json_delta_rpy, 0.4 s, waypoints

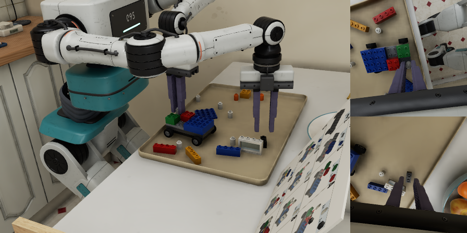R 573 -82 813, 0 0 -100, 97 26 0, 26. L 309 -54 818, 0 0 -100, -98 20 0, 14. Base. Camera 744 -976 1310, -39 80 -45, 91 40 -7

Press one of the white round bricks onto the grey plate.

{"right": {"position": {"x": 0.0, "y": -0.1, "z": -0.1}, "rotation": {"roll": -0.1, "pitch": 0.4, "yaw": -0.8}}, "left": {"position": {"x": 0.0, "y": 0.0, "z": -2.6}, "rotation": {"roll": 0.1, "pitch": 0.0, "yaw": 0.3}, "grip": 0.00}, "base": {"forward": -0.5, "left": 0.0, "turn_left": 0.0}}
